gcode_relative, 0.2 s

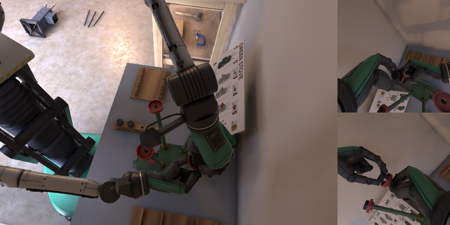R 605 159 346, 13 99 5, 97 -12 -20, 0, tips 16 45 123, 24 52 125, 5 46 121, -10 43 56, -22 42 51. L 616 141 402, -19 8 -98, -95 23 20, 20, tips 15 -30 124, 24 -65 125, 6 -65 125, -10 -43 56, -22 -42 51. Base. Camera 633 -28 883, -26 42 -87, 84 55 2

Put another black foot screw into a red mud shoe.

T2 G91 G1 X0.2 Y0.3 Z0.0 A-3.9 B1.0 C-19.7 S5.2
